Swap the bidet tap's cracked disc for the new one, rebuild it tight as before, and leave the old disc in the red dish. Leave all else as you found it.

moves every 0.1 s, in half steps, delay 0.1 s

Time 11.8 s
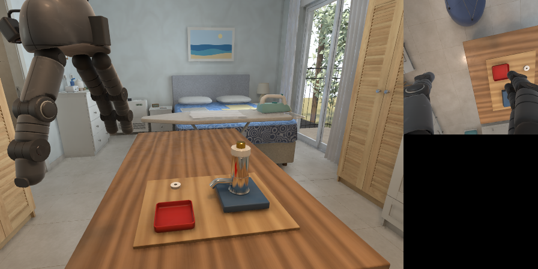C515 R457521323500600500513500599152t500408677i515590678m485590678e382426239

R497498503
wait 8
Rt500501500i500499500m500499500
R500496503t500509500i500491500m500491500
R500494503t500512500i500488500m500488500
Rt500511500i500489500m500489500
Rt500509499i500490499m500490499
R497498503t500507500i500489500m500489500
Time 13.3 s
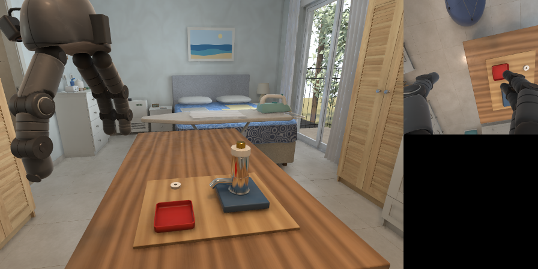C515 R457521323500600500513500599136t500420677i515579679m485579679e382426239

Rt500506500i500489500m500489500
Rt500506500i500489500m500489500
Rt500507500i500489500m500489500
R497496503t500507500i500489500m500489500
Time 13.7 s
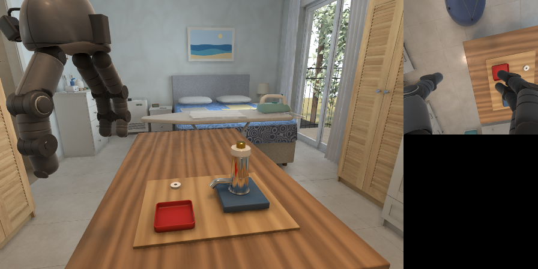C515 R457521323500600500513500599116t500428677i515566678m485566678e382426239

R495496504t500508500i500489500m500489500
R497496505t500508500i500489500m500489500
Rt500509500i500488497m500488497
Rt500509500i500488492m500488492
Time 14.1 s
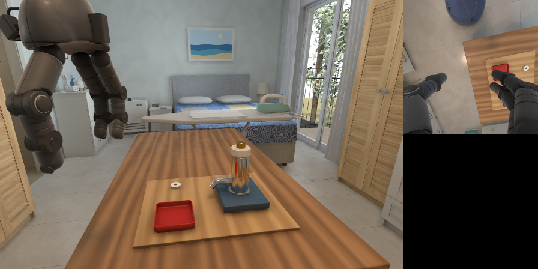C515 R457520323500600500513500599094t500437677i515553678m485553678e382425240

Rt500509499i500488486m500488486
Rt500509500i500488485m500488485 B501502501
Rt500510495i500489489m500489489 B506509505
Rt500512490i500490495m500490495 B513519511
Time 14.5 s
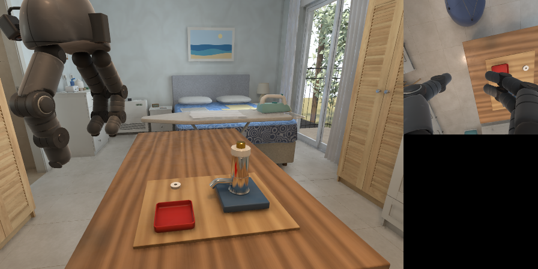C515 R457520323500600500513500599067t500447677i515537665m485537665e382425240

Rt500512485i500498498m500498498 B521530517
Rt500512486i500497500m500497500 B527539522
Rt500510491i500498500m500498500 B531546525
Rt500508496 B532550527
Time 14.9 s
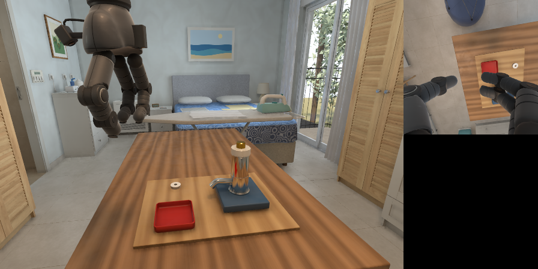C515 R467520343500600500508500600044t500463663i515529660m485529660e396426257

Rt500500502i500498499m500498499 B533551528
Rt500502501i500493497m500493497 B532548527
Rt500499500i500499500m500499500 B529543525
Rt500504499i500501501m500501501 B524535520
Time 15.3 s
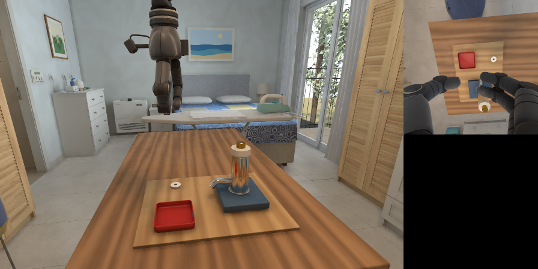C515 R480520378500600500500500600036t500468660i515526659m485526659e416425285

Rt500503499 B517525514
R495496497 B509514508
Ri500501500m500501500
hold
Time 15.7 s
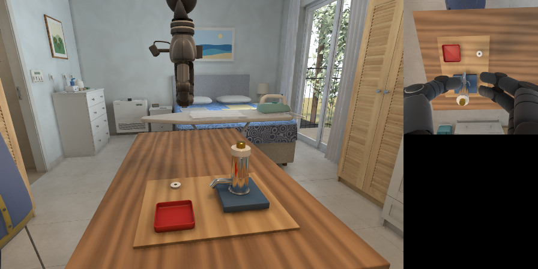C515 R486521398500600499495501600033t500471659i515527660m485527660e426425301

hold
hold
hold
hold
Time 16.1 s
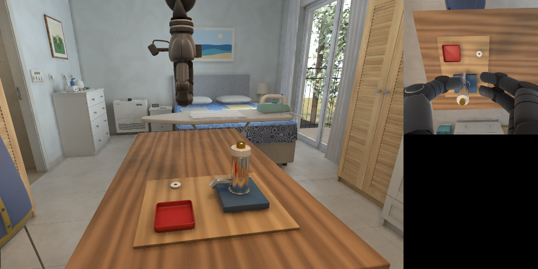C515 R486520397500600500495500600033t500472659i515527660m485527660e427425301

hold
hold
R511504501500508500500
R526508500500516500500
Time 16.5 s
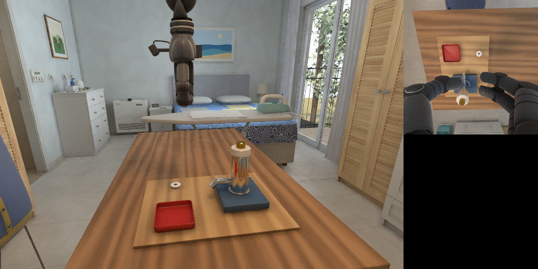C515 R486520397500600500495500600033t500472659i515527660m485527660e427425301

R534512501499518498500
R534512501499520498500e508506519
R534510501500522500500e498500523
R534508498500522500500e505506519
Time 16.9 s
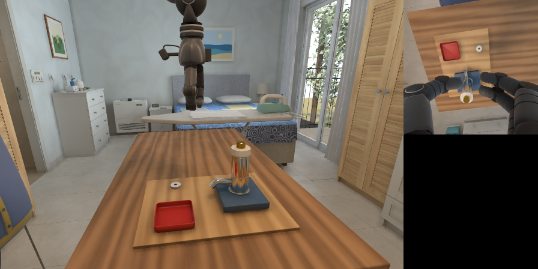C515 R493523397500600500508500600033t500472659i515527660m485527660e429428304

R534510498499522498500
R537512498500520497500
R537514501500520497500
R536512499500522500500
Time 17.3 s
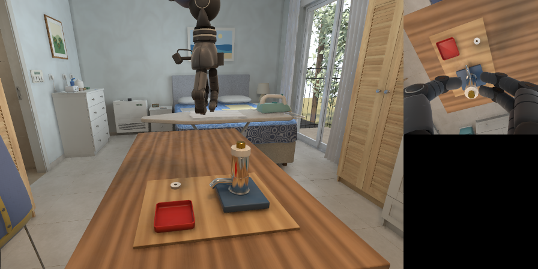C515 R501526396500600500525500597033t500472659i515527660m485527660e431430307

R534510501500522500500
R536510499499520498500
R534512498499520498500
R534512501500522500500
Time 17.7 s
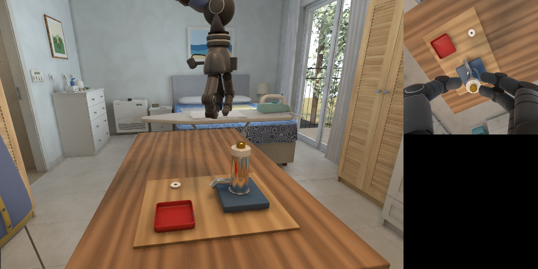C515 R510529395500600500540500592033t500472659i515527660m485527660e436434311

R536512499500522500500e518520519
R536512499499520498500e516520520
R534508501500520497500e518522519
R533510499499522498500e513518523
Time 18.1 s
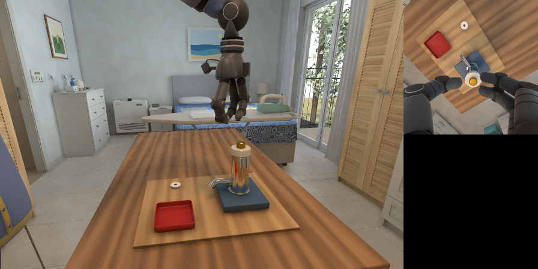C515 R518532395499600500554501584033t500472659i515527660m485527660e440438314

R532510498499520498500e507510528
R527508501499516498500e503510523
R514504501
R503500500500502500500
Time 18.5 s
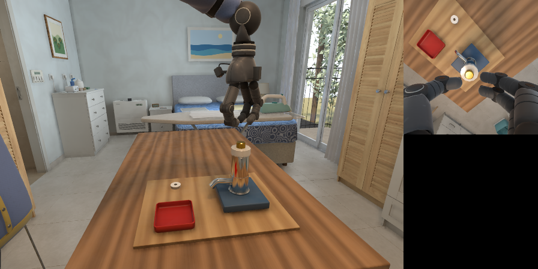C515 R526534394500600499566501575033t500472659i515527660m485527660e441440319

hold
hold
hold
hold
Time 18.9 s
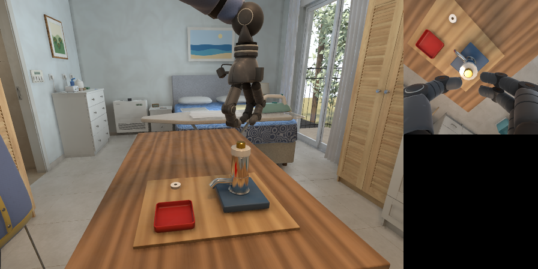C515 R526534394500600500567501574033t500472659i515527660m485527660e441441319

R498498504
hold
hold
R497496503
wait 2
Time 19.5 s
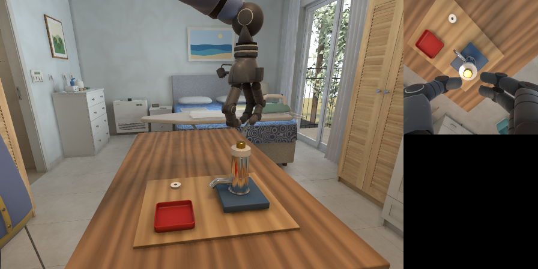C515 R526534394500600499567501574033t500472659i515527660m485527660e441441320

R496516498502500499500
R495536494
R495558491
R495566494
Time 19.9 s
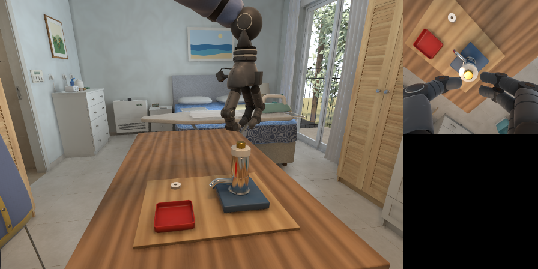C515 R526538394500600500567500574033t500472659i515527660m485527660e443442316

R495556497e524526485
R496536498
R497514503
hold
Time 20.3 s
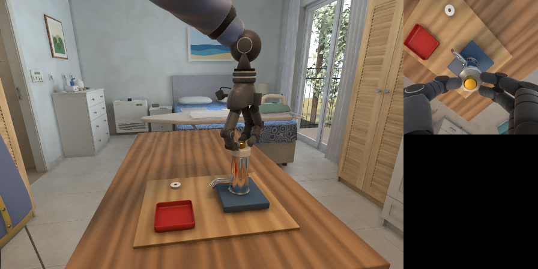C515 R526550392500600500567500574032t500472658i515527660m485527660e448447312

R497506503i500500501m500500501
hold
Rt500504501i500496501m500496501
R497500503t500511501i500489501m500489501
R496494501t500505500i500496500m500499500
Rt500502499i500499499m500499499
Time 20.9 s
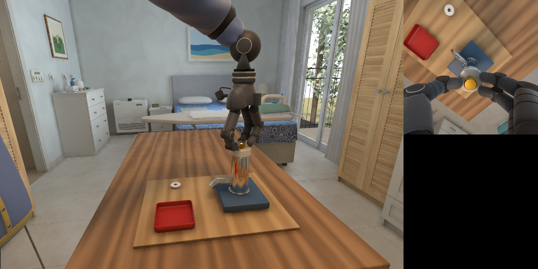C515 R526550393500600500567500574025t500475659i515523660m485524660e448447312

R498496501t500500498i500502499m500501499
Rt500504498i500498499m500496499
Ri500497499m500496499
Rt500505498i500496499m500496499
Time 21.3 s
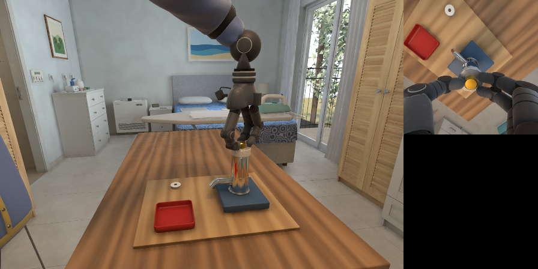C515 R526550392500600500567500574022t500477658i515521659m485522659e448447312

Rt500506498i500496499m500497499
Rt500506497m500497499
Rt500507497i500497499m500497499
Rt500507497i500496499m500496499
Rt500508497
R498496504500492500500t500509496i500495499m500495499
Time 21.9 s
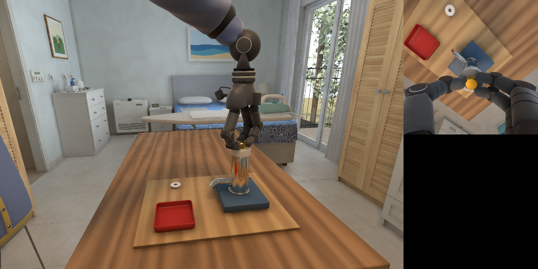C515 R525550392500600500567500574016t500479658i515518659m485518658e448447311

R498496504499456498500i500494498
R500496503499416498500t500510495e477478526
R498496504498396501500m500495498
R498496504498392501500
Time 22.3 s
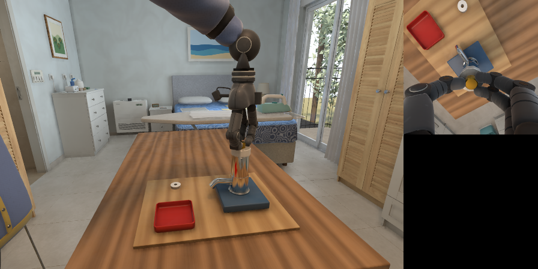C515 R526550392501600500540499592015t500479659i515517659m485517659e445444313

R498498504500392500500e472472528
R498496504499390498500
R497496503499390498500
R497496505500392500500
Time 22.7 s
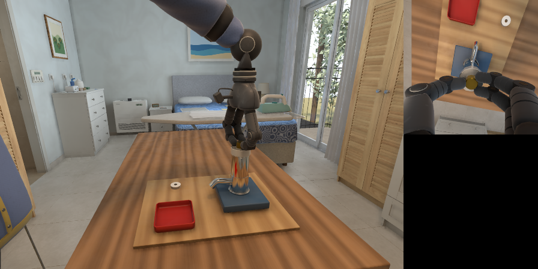C515 R526549392500600500461500592015t500479659i515518659m485517659e438437319

R495496504500392500500e469478535
R495496504499394498500
R495496504500398497500
R494496502502402499500e490494516
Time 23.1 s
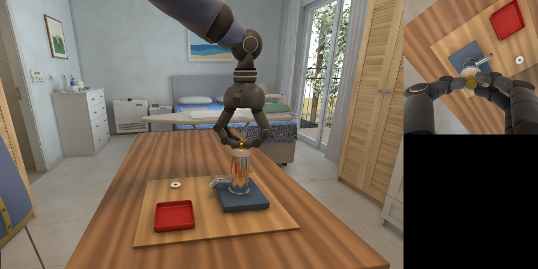C515 R526549392499600500407499536015t500479659i515517659m485517659e431432325

R494496502500404500500e501502507
R496496501499406498500e505506503
R494496502500406497500e504504502
R496496501502408499500e504504502
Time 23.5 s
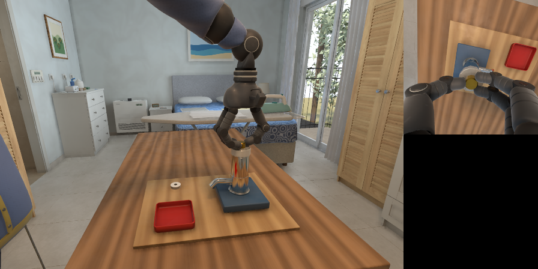C515 R526549393499600500407499465015t500479659i515517659m485517659e430431327

R496496501502408499500e507506502
R496496501500406497500e506506501
R496496501500406497500e506504501
R496496501500406500500e508506501
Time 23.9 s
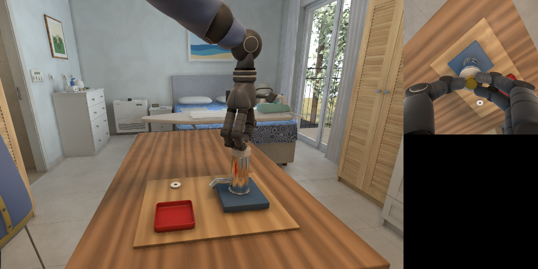C515 R526549393499600500451500413015t500479659i515517659m485517659e429431328

R497496500500406500500e508506501
R497496500502408499500e507506499
R497496500502408499500e506506498
R497496500500406500500e507506499
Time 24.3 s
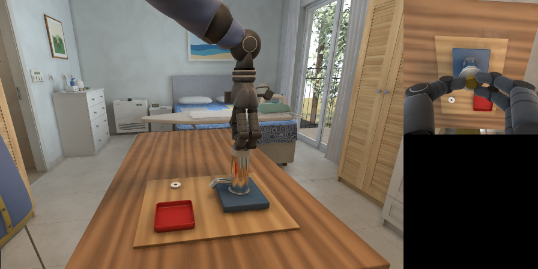C515 R525549393500600499520499402015t500479659i515518660m485517659e429431328

R498496501500406500500e508506501
R498496501501412502500e507506499
R500496500501444502500
R500498500500478500500
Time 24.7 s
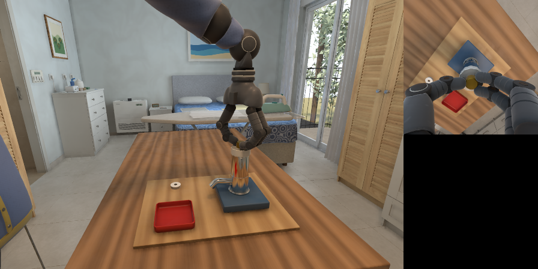C515 R525549393500600499578500437015t500480659i515518660m485517660e429430328

hold
hold
Rt500507496i500495497e515512490
R498496501500504500500t500503499i500498499m500498499
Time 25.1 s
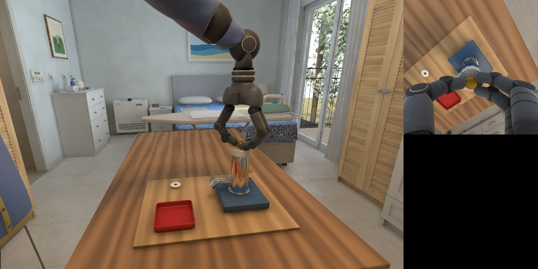C515 R525549393500600499584499446015t500480659i515518660m485517660e428430329

R500496500501506502500t500499500i500501500m500501500e517512489
R498496501501512502500t500498500i500502500m500502500e520514486
R498498501500548500500t500497499i500504500m500504500
R500498503500588500500t500496499i500505500m500505500
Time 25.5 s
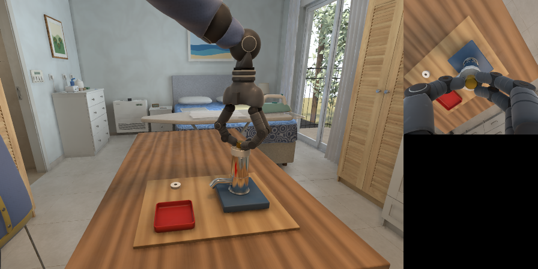C515 R525549393500600500581500442018t500478659i515518660m485518660e431432326

R500498503500604500500t500494500i500507500m500507500
R498498501500606500500
R495498504500606500500t500498500
R497498503498606501500
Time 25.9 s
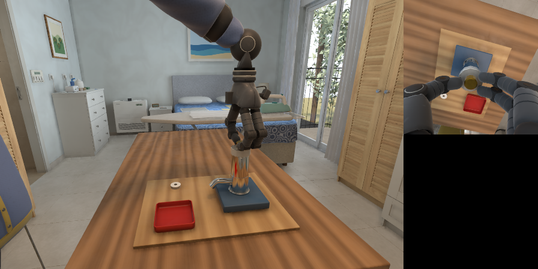C515 R526549392500600500522500403030t500472659i515525660m485525660e438437319

R497500503498606501500
R497500503500604500500
R498498501500596500500
R498498501498586501500
